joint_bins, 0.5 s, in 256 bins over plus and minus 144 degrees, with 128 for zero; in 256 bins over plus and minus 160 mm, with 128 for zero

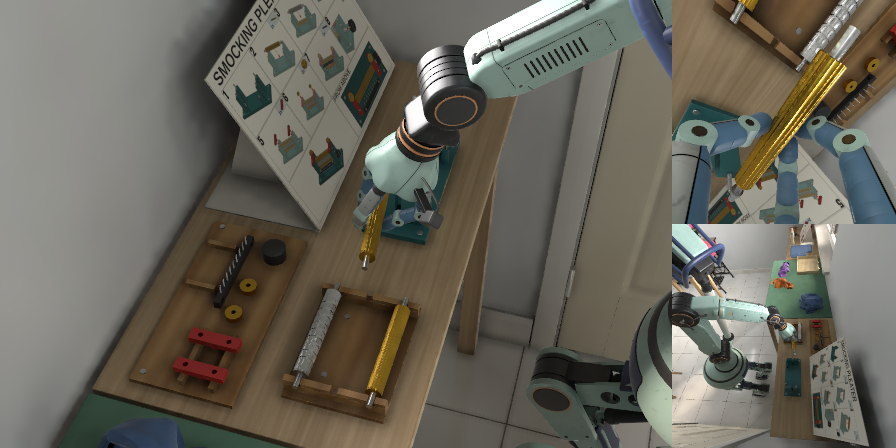R joints -16 -10 118 -11 38 15, 429 100 128, 37 4 -93, 92 14 37, 17, tips 0 -20 144, 10 11 148, -10 11 148. Torso joints 81. Base. Camera 171 927 1051, 24 -64 -73, -95 -31 -4

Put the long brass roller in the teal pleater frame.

147 124 131 147 124 100 4 128 128 128 128 128 128 128 128 128 128 128 128 128
